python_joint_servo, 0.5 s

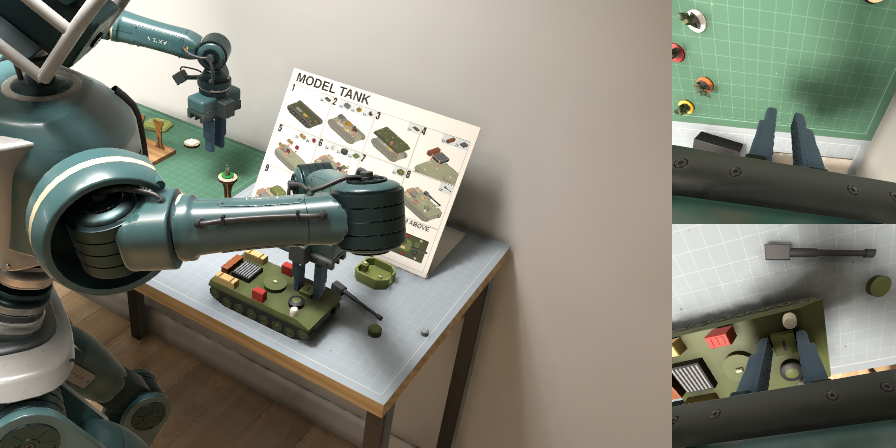R joints 100 31 -117 112 -89 67 49, 397 -109 60, 0 -1 -100, 49 -87 1, 28. L joints 99 73 -109 106 -90 80 -35, 418 378 92, -1 0 -100, 92 38 -1, 18. Torso joints 372. Base. Camera -118 -1010 888, 44 71 -56, 87 -48 7
right.servo_j([1.753, 0.538, -2.046, 1.947, -1.561, 1.170, 0.854])
right.gripper.move(0.028)
left.servo_j([1.722, 1.266, -1.900, 1.842, -1.574, 1.388, -0.612])
left.gripper.move(0.018)
torso.move(0.372)
base.move(0.000, 0.000, 0.000)

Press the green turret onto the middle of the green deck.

right.servo_j([1.780, 0.548, -2.023, 1.955, -1.524, 1.197, 0.840])
